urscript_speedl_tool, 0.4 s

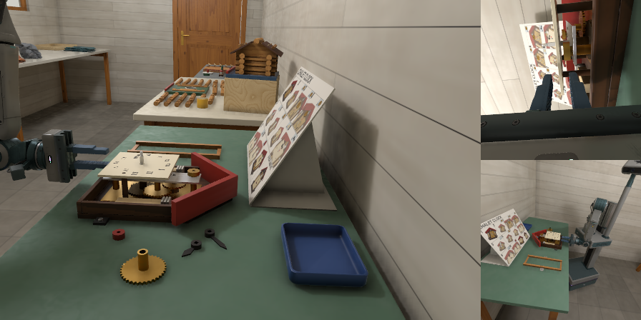R -296 291 762, 100 0 0, 0 100 0, 22. Base. Camera 1186, 2 35 94, 100 -5 0

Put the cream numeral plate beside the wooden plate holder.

speedl(in_tool([-0.001, -0.003, 0.052, 0.00, 0.00, 0.00]), a=5)
rq_move(203)
set_base([0.000, 0.000, 0.000])
